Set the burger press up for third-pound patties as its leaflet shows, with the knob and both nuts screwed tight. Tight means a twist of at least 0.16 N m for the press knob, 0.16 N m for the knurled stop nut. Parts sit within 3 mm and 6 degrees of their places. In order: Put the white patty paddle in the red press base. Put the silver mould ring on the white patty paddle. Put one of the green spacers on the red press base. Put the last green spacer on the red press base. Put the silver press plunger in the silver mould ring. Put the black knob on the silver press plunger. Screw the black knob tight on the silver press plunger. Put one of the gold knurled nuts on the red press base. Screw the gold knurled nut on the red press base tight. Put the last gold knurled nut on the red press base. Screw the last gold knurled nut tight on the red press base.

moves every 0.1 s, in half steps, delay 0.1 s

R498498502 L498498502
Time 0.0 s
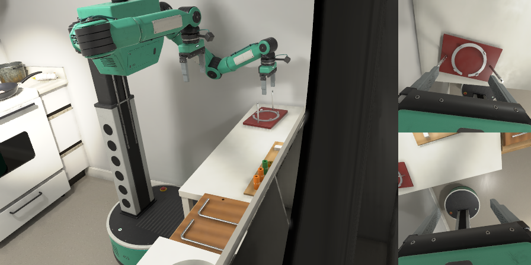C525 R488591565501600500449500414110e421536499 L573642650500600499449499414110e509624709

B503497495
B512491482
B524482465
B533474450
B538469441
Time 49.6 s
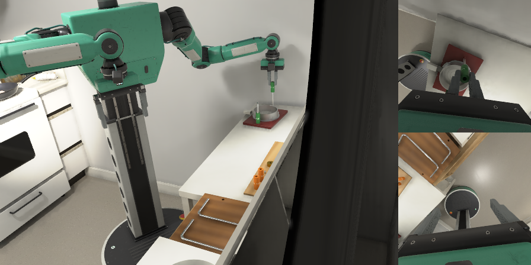C525 R439591471500600500412500452110e348537448 L580642665500600500594500466019e491602688

L496508501
L498506502
hold
hold
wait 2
L498516502
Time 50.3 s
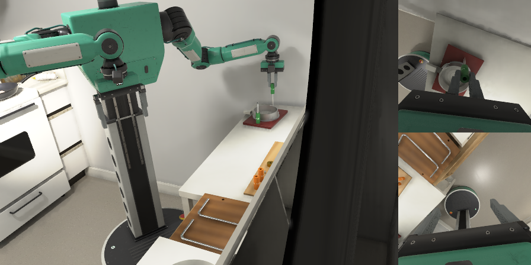C525 R439591471500600500412500452110e348537448 L580644665500600500594500466019e491603687

L498536502
L496550501
L498558502
L498560500
L498556500e496512491
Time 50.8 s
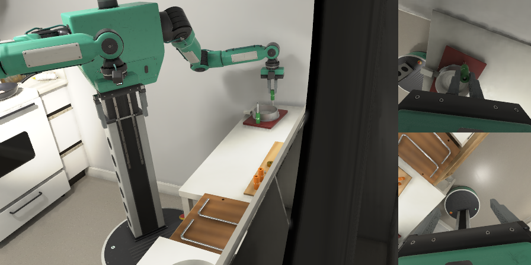C525 R439591471500600500412500452110e348537448 L580653665500600500594500466019e490606685

L498546502
L496534501
L496522501
L498514502
L498506502
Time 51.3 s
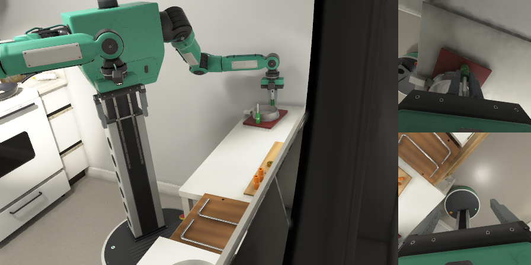C525 R439591471500600500412500452110e348536448 L580666665500600500594500466018e489609683

hold
hold
L498498502
hold
hold
hold
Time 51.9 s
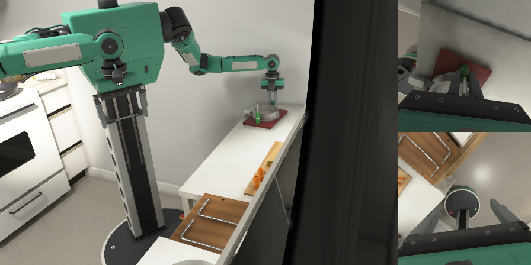C525 R439591471500600500412500452110e348536448 L580667665500600500594500466018e489609683

L498498502500500500518
hold
hold
L498498500
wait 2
L497478495498500500500
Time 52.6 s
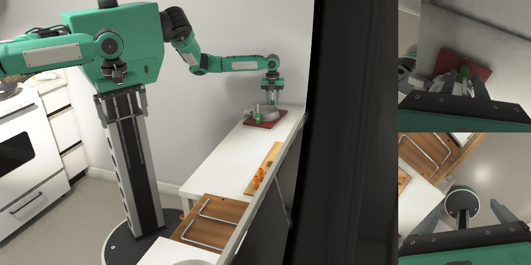C525 R439591471500600500412500452110e348536448 L580667665500600500594500466036e489609683

L493458484496500499500
L484446452491500496500
L477446415485500495500
L476458391483500494500
L479474377482502496519
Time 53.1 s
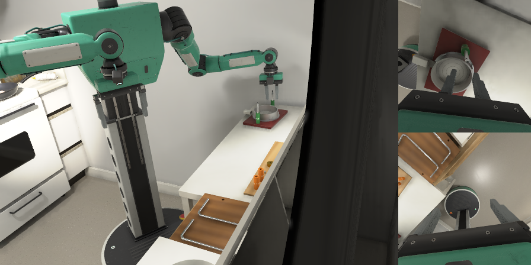C525 R439591471500600500412500452110e348536448 L577656652503600492594494467036e487611682

L487484370483502494500e511534466
L495490370483502494500e521532461
L503494372485502495500
L507496373487502495500
L509498371489504496500
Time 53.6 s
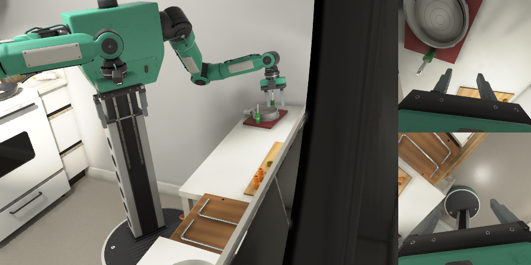C525 R439591471500600500412500452110e348536448 L575653620507597479593486467055e490620673

L511500371489504496500
L511502373489502496500
L510504375489502496500e546526438
L510504375491502496500e546522436
L510504375491502496500
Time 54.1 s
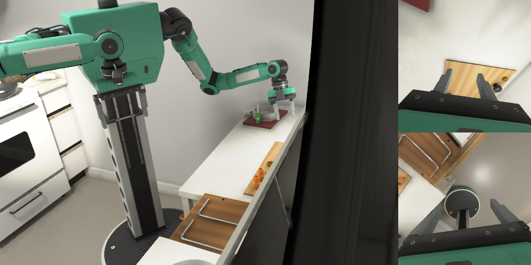C525 R439591470500600500412500452110e348536448 L579654581510594469591478466055e502628656

L509504373489502494500
L507506373489504494500
L506506377491504496500
L507506375491502496500
L505506374489502494500
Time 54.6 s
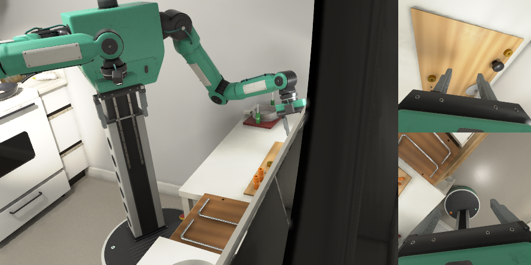C525 R439591470500600500412500452110e348536448 L582656546513591461590472465055e512634635

L504506376489502494500e521508412
L504506376489502496500e519504410
L505506374489502496500e514502405
L504508376491502496500e510498404
L503508382491502494500
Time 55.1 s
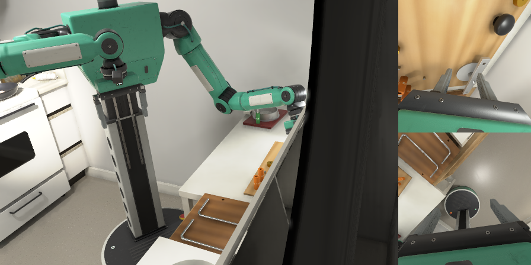C525 R439591470500600500412500452110e348536448 L584658512516586452588465467055e518636610

L501506398491502494500
L501504420493502496500
L501502447
L500502469
L499500485498500500500
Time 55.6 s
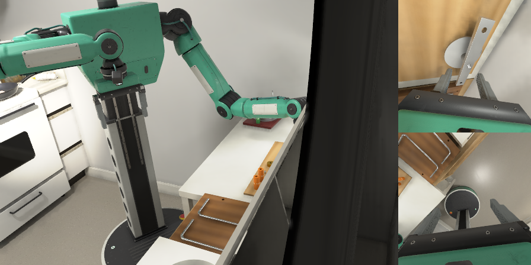C525 R439591470501600500412500452110e348536448 L585659489518583448586461467055e519634591

hold
hold
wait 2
L504516499501502504500
L511534496504504511500
L520540494511508523500
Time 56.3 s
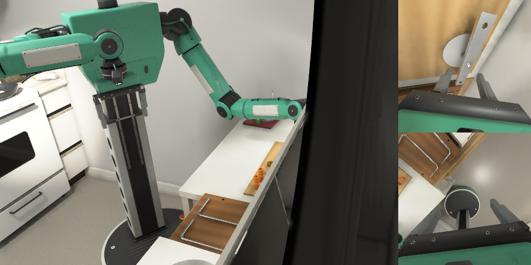C525 R438591470501600500412500452110e348536448 L585661487516583447586462467055e519633589

L524538495520510533500
L515522497521510535500
L502508502520510533500
L497500505513506523500
L497500505507502514460
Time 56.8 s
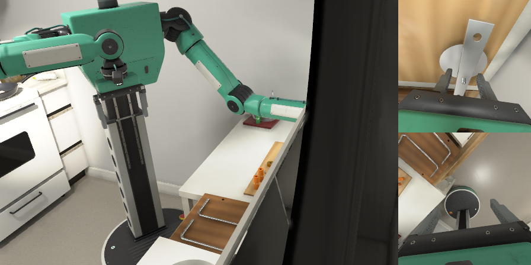C525 R439591470500600500412500452110e348536448 L589670486488591461589493455055e530621575

L495500503503502507460
L498498502500500500460
L498498502500500498466
hold
L498498502500500500500
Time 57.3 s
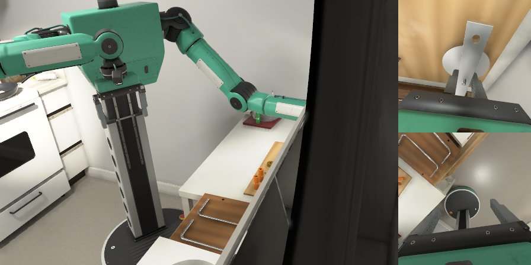C525 R439591470501600500412500452110e348536448 L589670486482591464589500454028e532619572

L495496503
L487490505496498501500
L475484511491496502500
L464482517489496502500
L455482521488496499500
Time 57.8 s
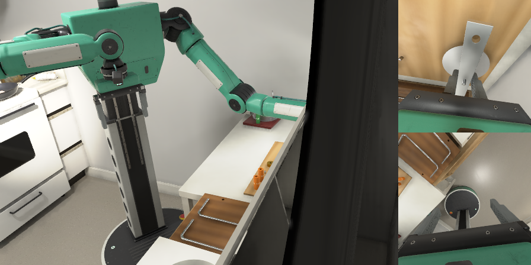C525 R439591470500600500412500452110e348536448 L587670487481590462589500455028e530622575

L452486522490496498500e470536545
L452490524495498495500
L454488525498500491500
L456482523501500488500
L463470521505500487500
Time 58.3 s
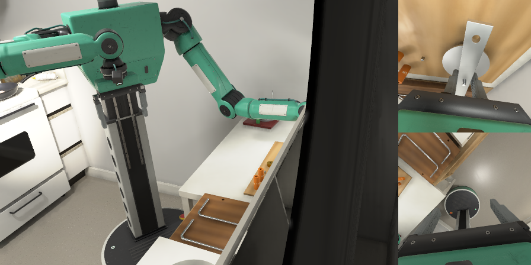C525 R439591470500600500412500452110e348536448 L574666493486588455590493458028e521632588

L470462516506502489500
L479466510504502493500
L489474506
L495484505
hold
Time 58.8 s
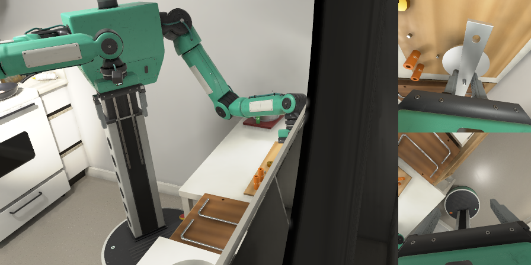C525 R439591470500600500412500452110e348536448 L568659497494590458589486457028e517635593

hold
hold
L499480516
L500464537500502500500
L505456573502504502500
